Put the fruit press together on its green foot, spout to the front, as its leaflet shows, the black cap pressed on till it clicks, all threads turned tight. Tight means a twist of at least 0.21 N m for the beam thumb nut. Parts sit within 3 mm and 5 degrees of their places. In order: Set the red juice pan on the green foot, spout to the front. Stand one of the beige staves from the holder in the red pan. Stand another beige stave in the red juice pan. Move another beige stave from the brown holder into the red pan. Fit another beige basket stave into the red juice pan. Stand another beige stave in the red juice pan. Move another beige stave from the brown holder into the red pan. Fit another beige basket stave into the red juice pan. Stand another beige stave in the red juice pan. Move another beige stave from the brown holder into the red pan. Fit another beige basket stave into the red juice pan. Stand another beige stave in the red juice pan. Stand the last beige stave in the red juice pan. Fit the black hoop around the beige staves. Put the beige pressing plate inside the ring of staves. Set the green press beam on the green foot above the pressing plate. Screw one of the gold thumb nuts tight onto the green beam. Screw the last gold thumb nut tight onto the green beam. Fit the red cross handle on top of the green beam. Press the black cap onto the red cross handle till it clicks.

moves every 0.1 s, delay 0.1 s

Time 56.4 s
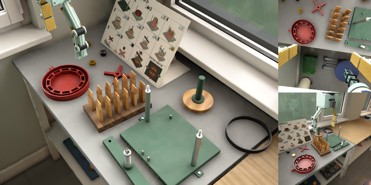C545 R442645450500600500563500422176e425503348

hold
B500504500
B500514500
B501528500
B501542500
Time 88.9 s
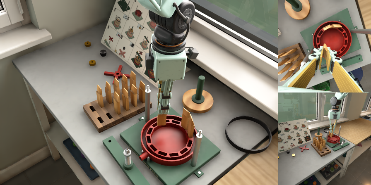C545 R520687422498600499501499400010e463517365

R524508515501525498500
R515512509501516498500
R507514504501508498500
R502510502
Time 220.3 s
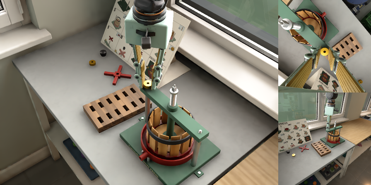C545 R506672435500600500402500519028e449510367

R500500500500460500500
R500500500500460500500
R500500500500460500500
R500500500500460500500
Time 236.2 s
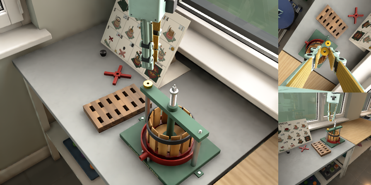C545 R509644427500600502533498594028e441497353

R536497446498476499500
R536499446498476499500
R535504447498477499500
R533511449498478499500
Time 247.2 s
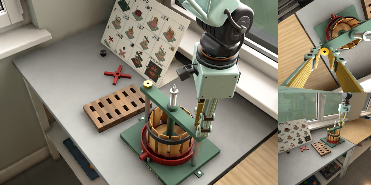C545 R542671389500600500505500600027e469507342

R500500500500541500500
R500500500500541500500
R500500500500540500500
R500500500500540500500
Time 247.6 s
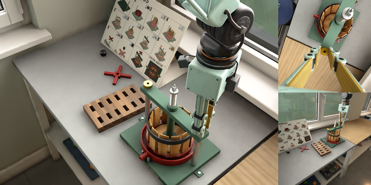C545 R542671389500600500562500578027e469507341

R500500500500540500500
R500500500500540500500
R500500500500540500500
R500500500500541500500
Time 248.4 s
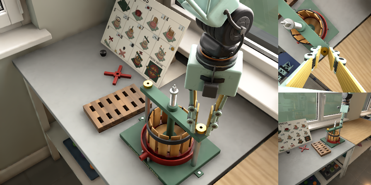C545 R542671389500600500597500476027e469507341

R500500500500540500500
R500500500500540500500
R500500500500541500500
R500500500500541500500
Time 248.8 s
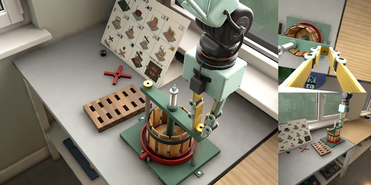C545 R542671389500600500566500425027e469507341

R500500500500540500500
R500500500500540500500
R500500500500540500500
R500500500500540500500
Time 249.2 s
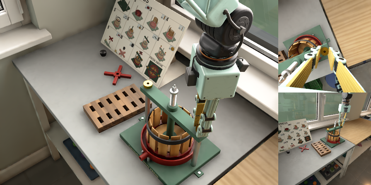C545 R542671389500600500503500400027e469507341

R500500500500540500500
R500500500500541500500
R500500500500541500500
R500500500500540500500
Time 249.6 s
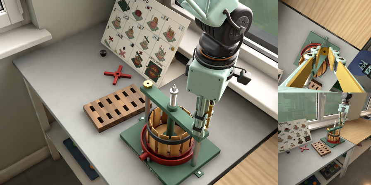C545 R542672389500600500445500416027e469507342

R500500500500540500500
R500500500500540500500
R500500500500540500500
R500500500500540500500
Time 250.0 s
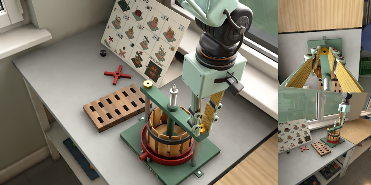C545 R542672389500600500407500463027e469507342

R500500500500540500500
R500500500500541500500
R500500500500541500500
R500500500500537500511
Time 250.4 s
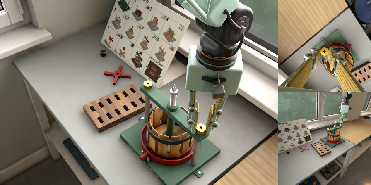C545 R542672389500600500403500523027e469508342

R500500500500509500500
R500500500500478500500
R500500500500462500500
R500500500500459500500
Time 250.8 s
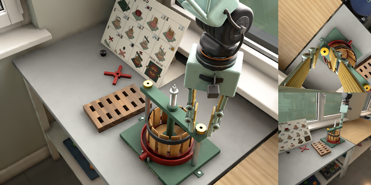C545 R542672389500600500403500523038e469508342

R500500500500459500500
R500500500500459500500
R500500500500460500500
R500500500500460500500
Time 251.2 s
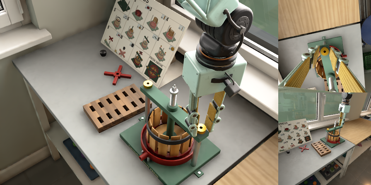C545 R542672389500600500405500469038e469507342

R500500500500460500500
R500500500500460500500
R500500500500460500500
R500500500500460500500
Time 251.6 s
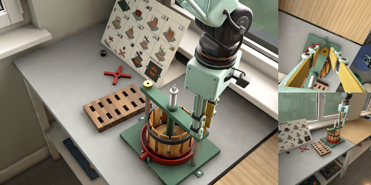C545 R542672389500600500446500416038e469507342

R500500500500459500500
R500500500500459500500
R500500500500460500500
R500500500500460500500
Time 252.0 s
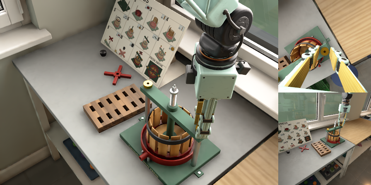C545 R542672389500600500504500400038e469507341

R500500499499460500500
R500500500499460500500
R500500500500460500500
R500500500500460500500
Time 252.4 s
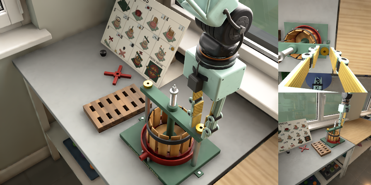C545 R542672389500600500554500416038e469507342

R500500500500460500500
R500500500500460500500
R500500500500459500500
R500500500500459500500
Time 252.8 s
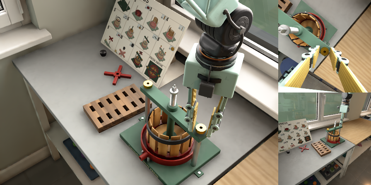C545 R542672389500600500595500469038e469507342

R500500500500460500500
R500500500500460500500
R500500500500460500500
R500500500500460500500
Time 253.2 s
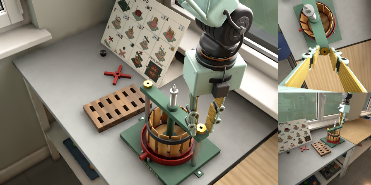C545 R542672389500600500595500530038e469507341

R500500500500460500500
R500500500500460500500
R500500500500460500500
R500500500500460500500
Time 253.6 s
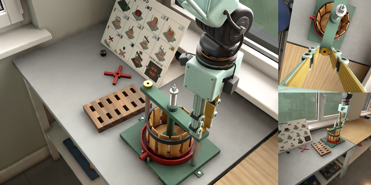C545 R542672389500600500561500579038e469507341

R500500500500459500500
R500500500500459500500
R500500500500460500500
R500500500500460500500
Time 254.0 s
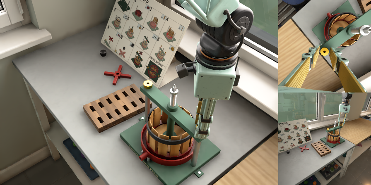C545 R542672389500600500505500600038e469507342

R500500500500469500500
R500500500500485500500
hold
hold
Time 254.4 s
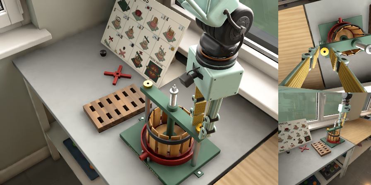C545 R542672389500600500469500595038e469507342

hold
R500500500500517500480
R500500500500534500500
R500500500500541500500
R500500500500541500500
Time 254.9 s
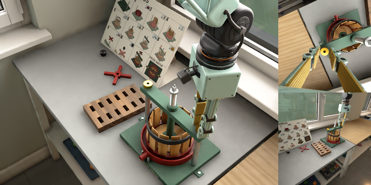C545 R542672389500600500493500600029e469507342

R500500500500541500500
R500500500500541500500
R500500500500540500500
R500500500500540500500
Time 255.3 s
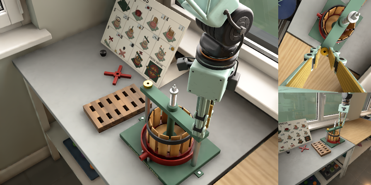C545 R542672389500600500546500589029e469507342

R500500500500540500500
R500500500500540500500
R500500500500540500500
R500500500500541500500
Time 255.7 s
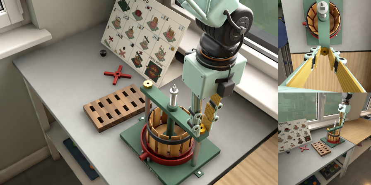C545 R542672389500600500588500547029e469507342

R500500500500541500500
R500500500500540500500
R500500500500540500500
R500500500500541500500
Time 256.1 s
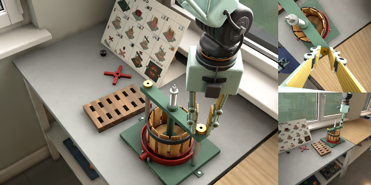C545 R542672389500600500598500480029e469507342

R500500500500541500500
R500500500500540500500
R500500500500540500500
R500500500500540500500
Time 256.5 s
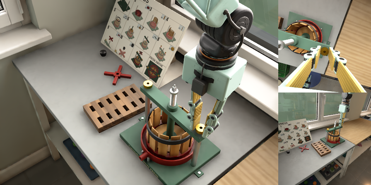C545 R542672389500600500569500428029e469507342

R500500500500540500500
R500500500500541500500
R500500500500541500500
R500500500500540500500
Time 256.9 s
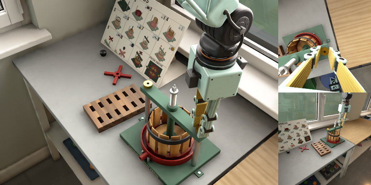C545 R542672389500600500515500401029e469508342

R500500500500540500500
R500500500500540500500
R500500500500541500500
R500500500500541500500
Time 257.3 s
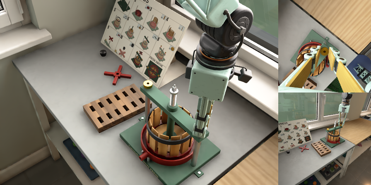C545 R542672389500600500463500407029e469508342

R500500500500540500500
R500500500500540500500
R500500500500541500500
R500500500500540500500
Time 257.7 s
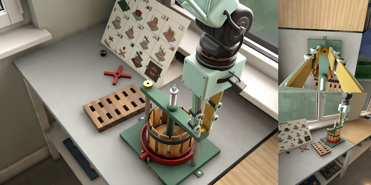C545 R542672389500600500416500446029e469508342

R500500500500540500500
R500500500500541500500
R500500500500541500500
R500500500500540500500
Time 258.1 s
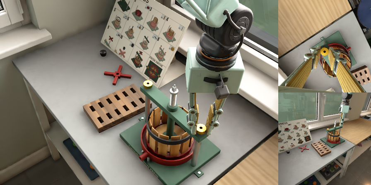C545 R542672389500600500401500512029e469508342

R500500500500540500500
R500500500500528500510
R500500500500497500509
R500500500500470500500
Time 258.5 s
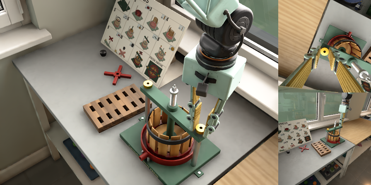C545 R542672389500600500421500561029e469508342

R500500500500459500500
R500500500500459500500
R500500500500459500500
R500500500500459500500
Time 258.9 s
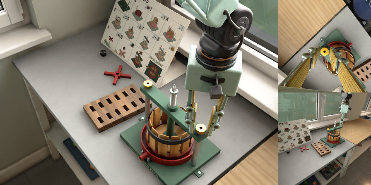C545 R542672389500600500401500514038e469508342

R500500500500460500500
R500500500500460500500
R500500500500460500500
R500500500500460500500
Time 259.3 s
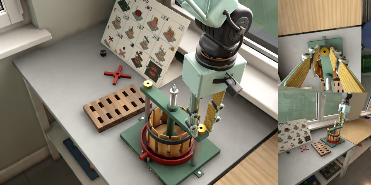C545 R542672389500600500411500454038e469507342

R500500500500459500500
R500500500500459500500
R500500500500460500500
R500500500500460500500
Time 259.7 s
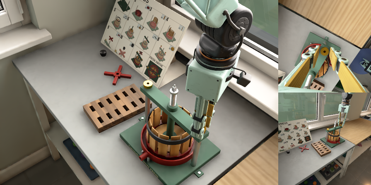C545 R542672389500600500454500411038e469507342

R500500500499460500500
R500500500499460500500
R500500500500460500500
R500500500500460500500
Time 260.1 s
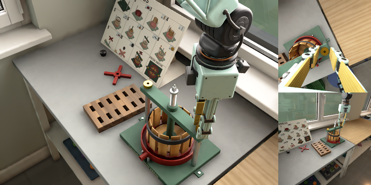C545 R542672389500600500513500401038e469508342

R500500500500459500500
R500500500500459500500
R500500499500460500500
R500500500500460500500
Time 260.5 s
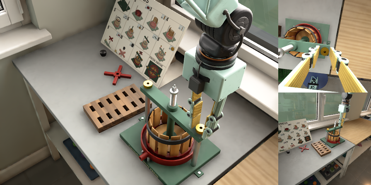C545 R542672389500600500568500426038e469507342

R500500500500460500500
R500500500500460500500
R500500500500460500500
R500500500500460500500
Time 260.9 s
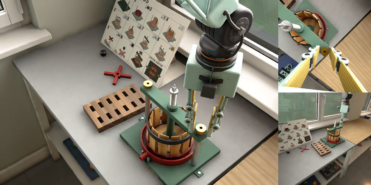C545 R542672389500600500598500478038e469507341

R500500500500460500500
R500500500500459500500
R500500500500459500500
R500500500500460500500
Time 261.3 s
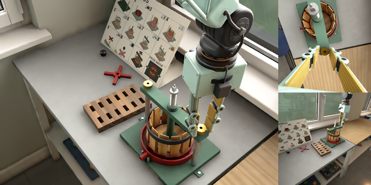C545 R542672389500600500592500538038e469507341

R500500500500460500500
R500500500500460500500
R500500500500460500500
R500500500500460500500
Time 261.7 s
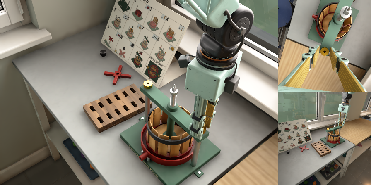C545 R542672389500600500560500580038e469508342

R500500500500460500500
R500500500500460500500
R500500500500460500480
R500500500500480500500
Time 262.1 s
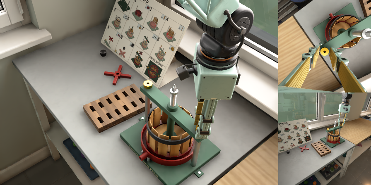C545 R542672389500600500504500600038e469508342

R500500500500513500500
R500500500500535500500
R500500500500541500500
R500500500500541500500
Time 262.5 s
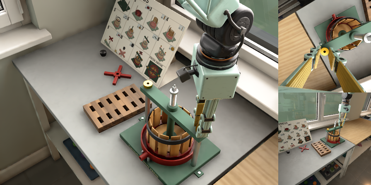C545 R542672389500600500502500600029e469508342

R500500500500541500500
R500500500500541500500
R500500500500540500500
R500500500500540500500
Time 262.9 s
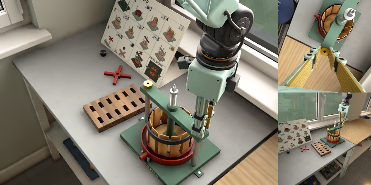C545 R542672389500600500560500580029e469508342

R500500500500541500500
R500500500500541500500
R500500500500540500500
R500500500500540500500
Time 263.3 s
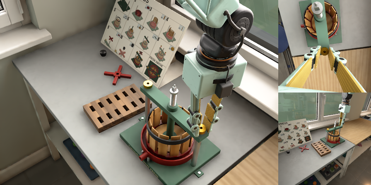C545 R542672389500600500592500538029e469508342

R500500500500540500500
R500500500500540500500
R500500500500541500500
R500500500500541500500
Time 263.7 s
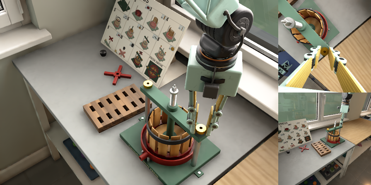C545 R542672389500600500596500472029e469508342

R500500500500540500500
R500500500500540500500
R500500500500540500500
R500500500500541500500
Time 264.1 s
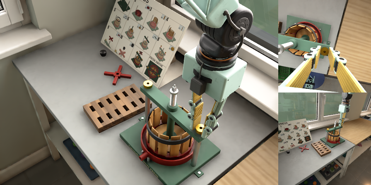C545 R542672389500600500568500427029e469508342

R500500500500541500500
R500500500500540500500
R500500500500540500500
R500500500500540500500
